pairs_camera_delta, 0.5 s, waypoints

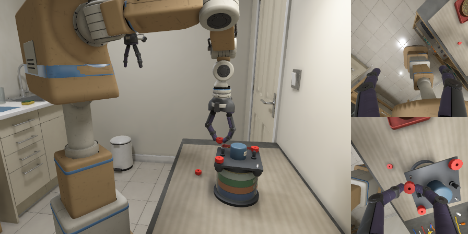R 158 75 779, 1 97 26, 81 14 -56, 18, tips 0 -18 145, 0 17 146. L -215 -261 1095, 1 97 25, 65 18 -73, 126, tips 0 75 146, 0 -74 147. Base. Camera 467, -2 -97 -25

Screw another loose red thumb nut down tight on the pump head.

R: position x=+1 y=+5 z=-3 rotation rx=-0.4 ry=+0.0 rz=-0.1 grip=-15 thumb thumb_x=+0 thumb_y=+10 thumb_z=-4 index index_x=+0 index_y=-15 index_z=-6 | L: position x=+0 y=+0 z=+0 | base forward=+0 left=+0 turn_left=+0.0
